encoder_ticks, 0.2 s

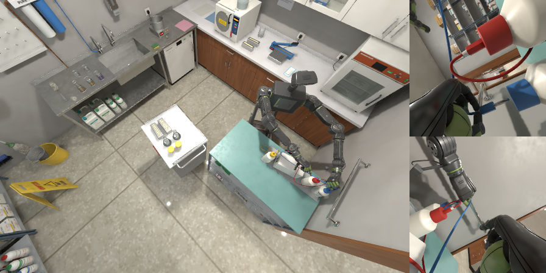R joints 97 -8 -105 45 -117 11 -162, 701 197 244, 65 24 -72, 31 78 54, 71, tips 15 -12 123, 16 105 124, 6 43 74, -10 40 66, -21 39 60. L joints 92 44 -111 43 50 18 -25, 791 447 244, 90 42 -14, -43 89 -13, 0, tips 17 -37 107, 19 -53 108, 6 -45 63, -11 -43 56, -22 -42 51. Torso joints 430. Base. Camera 1135 -528 1513, -39 -9 -91, -24 97 1
3154,1960,852,2563,717,2176,208,71,15,-12,123,16,105,124,6,43,74,-10,40,66,-21,39,60,3097,2547,785,2537,2615,2251,1759,0,17,-37,107,19,-53,108,6,-45,63,-11,-43,56,-22,-42,51,430,0,0,2048

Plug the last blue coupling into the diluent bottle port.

3154,1960,852,2562,718,2176,208,71,15,-12,123,16,105,124,6,43,74,-10,40,66,-21,39,59,3089,2544,789,2529,2616,2256,1757,0,19,-51,98,22,-40,99,6,-45,63,-10,-43,56,-22,-42,52,431,0,0,2048
